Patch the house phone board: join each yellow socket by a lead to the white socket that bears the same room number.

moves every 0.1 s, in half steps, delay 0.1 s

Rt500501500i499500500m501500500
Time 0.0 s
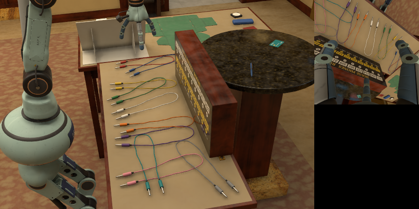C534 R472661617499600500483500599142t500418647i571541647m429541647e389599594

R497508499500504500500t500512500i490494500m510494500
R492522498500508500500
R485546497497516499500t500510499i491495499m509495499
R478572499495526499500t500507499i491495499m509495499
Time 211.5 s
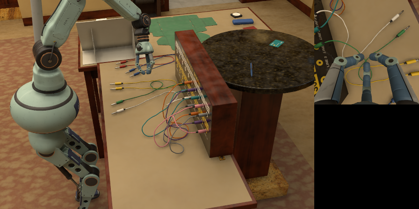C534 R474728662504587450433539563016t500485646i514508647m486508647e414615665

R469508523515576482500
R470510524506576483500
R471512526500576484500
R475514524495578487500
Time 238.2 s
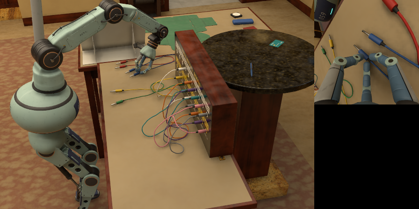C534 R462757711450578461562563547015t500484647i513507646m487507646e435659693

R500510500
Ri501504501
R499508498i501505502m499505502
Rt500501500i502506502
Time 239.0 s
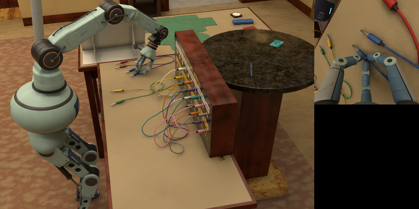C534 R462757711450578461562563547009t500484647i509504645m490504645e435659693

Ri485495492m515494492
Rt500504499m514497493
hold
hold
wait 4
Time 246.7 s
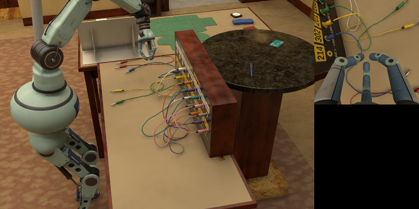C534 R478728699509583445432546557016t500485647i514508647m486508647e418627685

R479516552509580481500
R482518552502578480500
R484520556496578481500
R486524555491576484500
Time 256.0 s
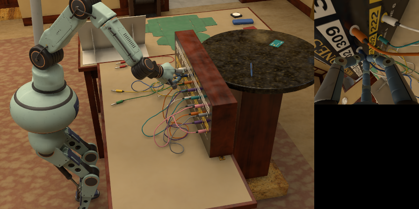C534 R516713623562552559423553535007t500485646i508504645m491504645e421622620

R519500505
R515500503i485493491m514494492
hold
hold
hold
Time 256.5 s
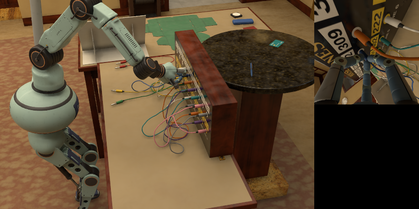C534 R517713623562552559422553535008t500485646i508506645m491506646e422623620

R501502502t500499500i507502501m494502501
R491502501i508502501m493503501
R490502499i508503502m492503502
R489498497i504502501m496502501
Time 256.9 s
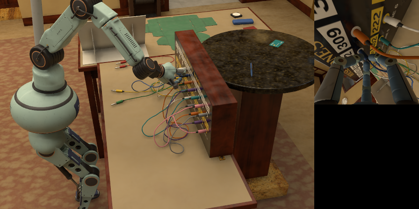C534 R516713623562552559423553535015t500484646i514507646m487508646e422622620

R484492493498498501500i499500500m501500500
R475484489497494502500
R454478497491482505500
R437474511483468507500
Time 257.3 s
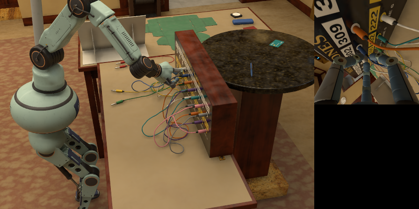C534 R512711622560554560421553531017t500484646i514508647m486508647e420620620

R430482534476454510500
R436492556471446510500
R442498571470442508500
R448504577469440507500
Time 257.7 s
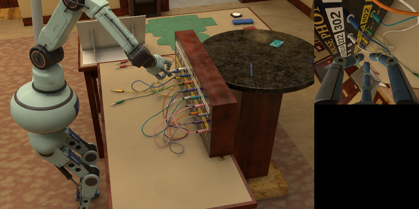C534 R497708630535568565414550493016t500484646i514508646m486508647e414615624

R451508582470440504500
R454510585471440498500
R456514588475440496500
R460514590477440493500
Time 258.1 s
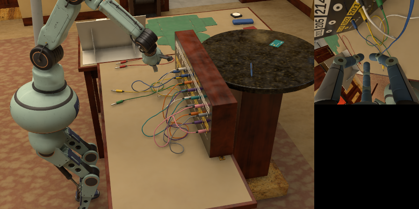C534 R486710648507582557427543447016t500484646i514508646m486508647e412611634

R463516591481440491500
R465518590482440490500
R466520589486440487500
R468520588490438487500
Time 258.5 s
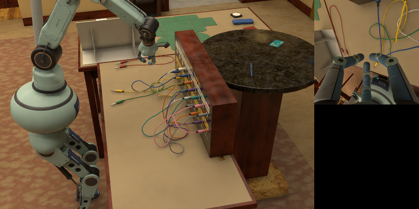C534 R477715667490590543462537415016t500484646i514508646m486508647e411610644

R471520589496438486500
R474522590499436487500
R474524590503436489500
R476524586507436491500
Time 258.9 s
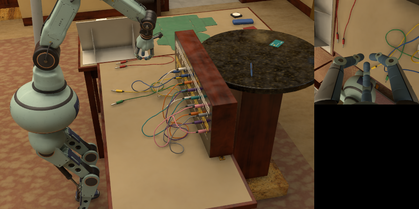C534 R470719686481592533510535407016t500484646i514508646m486508647e411611652

R478524585510434494500
R480526584511434496500
R481528583511434498500
R481528583513434502500
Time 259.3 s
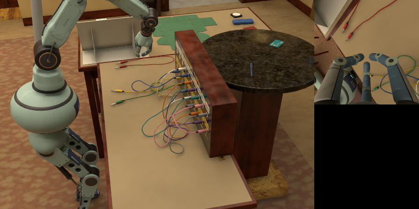C534 R465725704470591527554540426016t500484646i514508646m486508647e416616661

R485530581512434505500
R485532581511434507500
R485534581511432510500
R484536579508432514500
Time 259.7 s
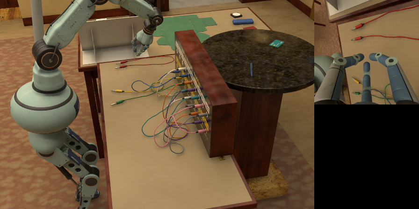C534 R461731722455588516580548464016t500484646i514508646m486508647e425627674

R483540577506432515500
R484544576505434516500
R484548567502440515500
R481552559499446514500
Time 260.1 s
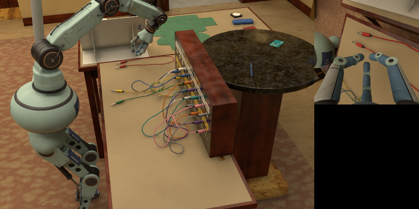C534 R457740738443582493581558509016t500484646i514508646m486508647e431648691

R482548541499462510500
R484542523499476505500
R491528508499488503500
R495516503
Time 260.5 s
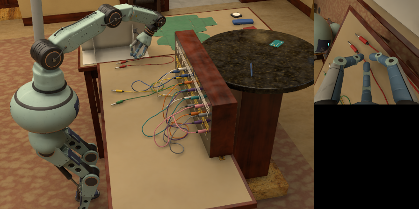C534 R454749745441577477572563528016t500484646i514508646m486508647e431669703

hold
hold
hold
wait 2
R486502499500506500500
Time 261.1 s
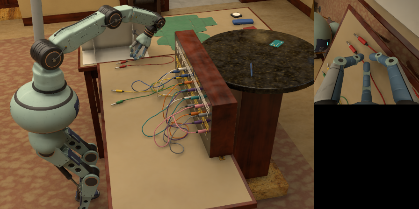C534 R453751745441577476572563529016t500484646i514508646m486508647e431671704

R469504499499512503500
R453506499499516505500
R450514501499518505500
R459528501499514503500
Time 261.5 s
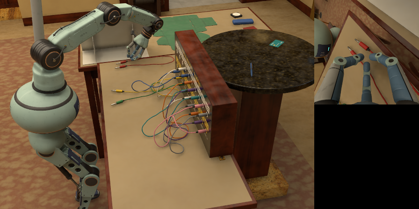C534 R447752745438576480573565523016t500484646i514508646m486508647e430665703

R475536501501510502500
R489528502
R498518501
hold
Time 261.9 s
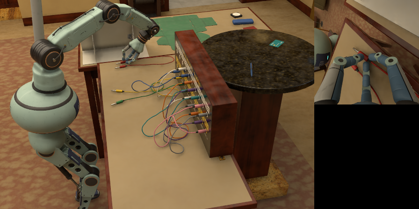C534 R441757745435575486573566517014t500484646i513506645m487505646e429663703

Ri501505502m499505502
Ri500505502m500505502
Rt500504498i495501499m505501499
Rt500505498i488497496m512497496
Ri480493490m520494490
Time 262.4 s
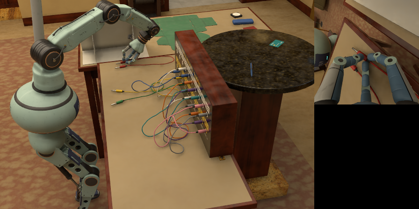C534 R441758745435575486573566517012t500484646i512503645m488503645e429663703

Ri482494491m518495491
Ri483495491
Ri483497491
Rm516496492
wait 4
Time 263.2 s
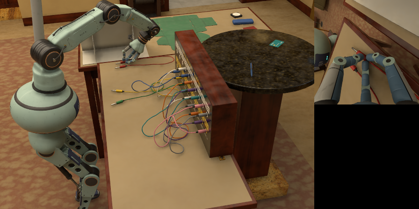C534 R441758746435575486573566517009t500484646i510502645m490502645e430664703

R496490498500498500500
R498470497499496498500
R504438491502484496500
R509418481505470493500t500502499
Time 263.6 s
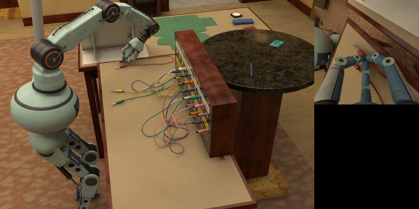C534 R441753745436575484573566519005t500486645i508502644m491502645e429661703

R518416471510452489500
R522428462513436490500t500501500
R525442455516426491500
R526454453516422495500
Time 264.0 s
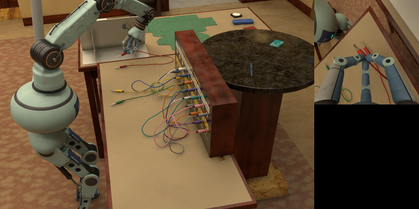C534 R446737737451582469564558551005t500486646i508502644m491502645e424648701

R526466453516422500500
R527474452515422505500
R527480452512422509500
R527482452508422514500
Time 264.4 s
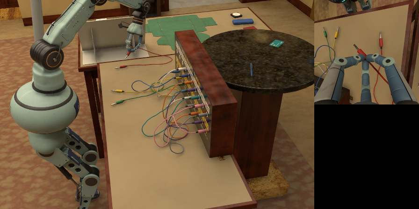C534 R452730727472586458522549584005t500486646i508502644m491501645e418637697

R527486452503422517500
R527488452498420517500
R527490452492420518500
R526490453485420518500
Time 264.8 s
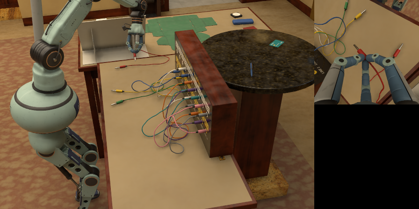C534 R458727716489585448466546582005t500486646i508502644m491501645e415630693

R527492454481420516500
R527496454478420513500
R528498456475424508500
R529500455473424504500
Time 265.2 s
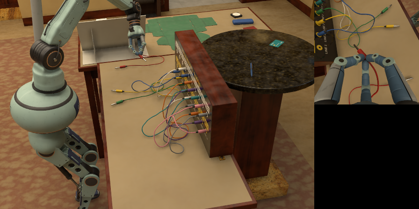C534 R465726705514576437422548541005t500486646i508502644m491501645e412626691

R534504455470424501500
R537508453470424497500
R548514451472424491500
R556520453475430489500
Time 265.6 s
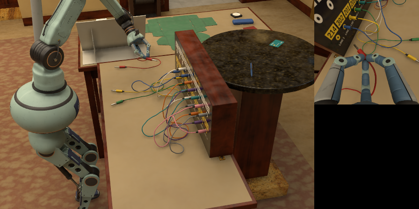C534 R474726695550563440415550482005t500486646i508502644m491501645e408621688

R567528456480440489500
R572534460484452488500
R564532472490470492500
R550526482496484498500
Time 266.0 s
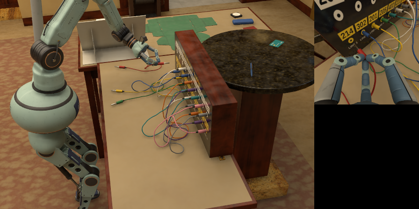C534 R489732686575551457434550444005t500486646i508502644m491501645e413622684

R532516491499494498500
R516508495
R506504499
hold
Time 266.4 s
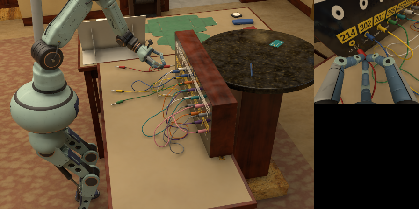C534 R495735685577550460437550441005t500486646i508502644m491501645e418626683

hold
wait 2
R502498499500494500500
R505498497501488502500
R505500497
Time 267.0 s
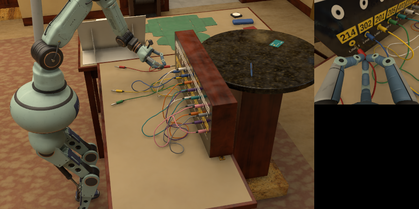C534 R495735685578549461438550440005t500486646i508502644m491501645e418626682

R506500499
R514502504
R521500504
R524500505
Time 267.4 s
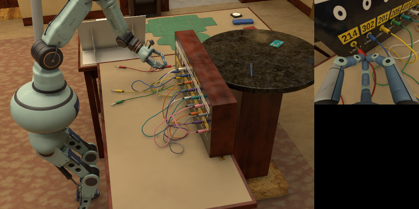C534 R497735685579550465440550438005t500486646i508502644m491501645e419625681

R524498505
R525498506
R528496509
R529498506
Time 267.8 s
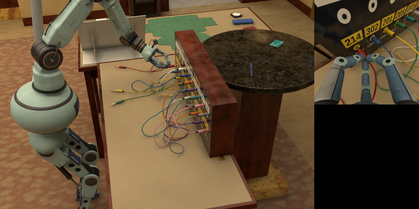C534 R502735686579550464440550438005t500486646i508502644m491502645e420627681

R532498507i485494491
R531500505m515492491
R523500503
Ri485493491m515493491
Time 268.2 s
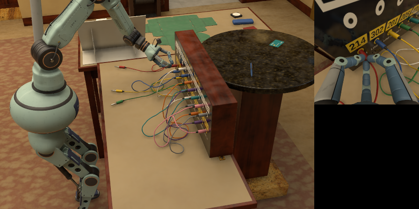C534 R506735687578551464439550438006t500487645i508505645m491505645e422628681

hold
hold
R502500499t500497501i507502502m495503501
R492500498i508503502m494504501
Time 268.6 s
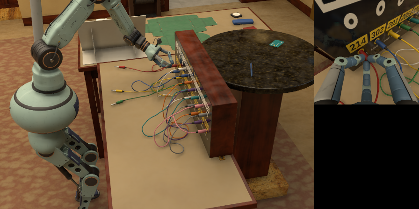C534 R506734687578551464439550438007t500487645i508506645m491505645e422628681

R491502496i509503503m493504502
R490500499i504502502m496503502
R484492505i499500500m500500501
R470484508500506500500
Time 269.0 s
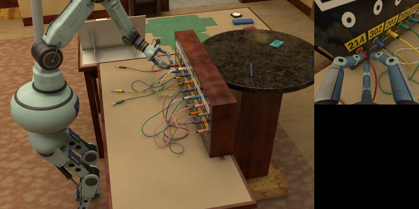C534 R504734687579550465440550438019t500484646i516509647m484509647e421627681

R447474508505520501500m502499499
R426466504510534501500
R421470491514552501500
R426480476519568501500
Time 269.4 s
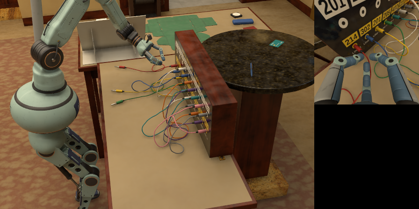C534 R491728687571553454430553452016t500484646i514508647m486508646e415622682

R436488466520576498500
R443494462520580495500
R451500457521582492500
R459502454519582489500
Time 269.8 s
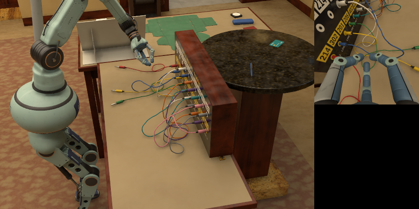C534 R477726680541560431419559504016t500484646i514508647m486508646e412621683

R464506454517582485500
R467508452514582485500
R472510449512582481500
R476512451509580481500
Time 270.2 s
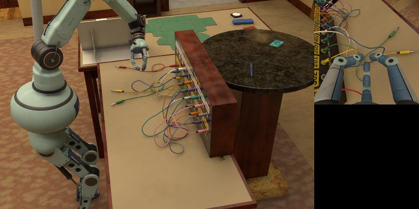C534 R468728669503566425445564554016t500484646i514508647m486508646e417623680

R479516452507580480500
R483518452502580480500
R485522451499582478500
R487526450495580480500
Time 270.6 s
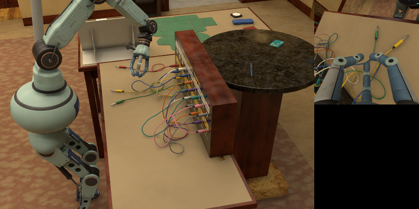C534 R462731659471571436497566575016t500484646i514508647m486508646e424626672

R487530450493578481500
R487538450491576480500
R486546453488572484500
R485554458488562488500
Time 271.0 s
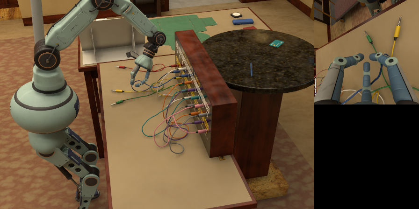C534 R459739649449574455548567557016t500484646i514508647m486508646e431630663

R486552469492542491500
R485546479495524496500
R489530490
R494518494499502498500
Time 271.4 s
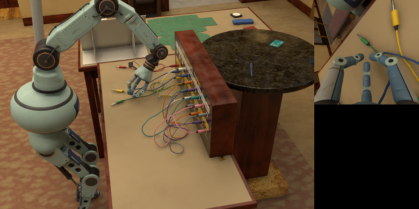C534 R455749643441574467564567537016t500484646i514508647m486508646e437635656

hold
hold
hold
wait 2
R484502500
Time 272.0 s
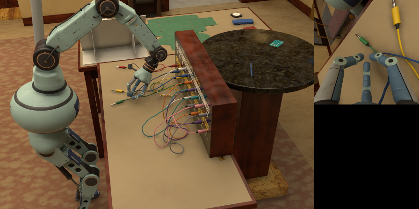C534 R455751643442574466565567537016t500484646i513508647m486508646e437636656

R469504499
R455508498
R451516499i501500500
R460528498
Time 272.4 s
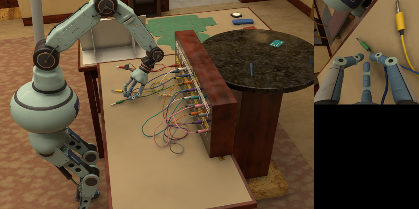C534 R449752643442574466565567537016t500484646i513508647m486508646e436634656

R478534499
R491528501
R497518499503500501500
Ri501504502
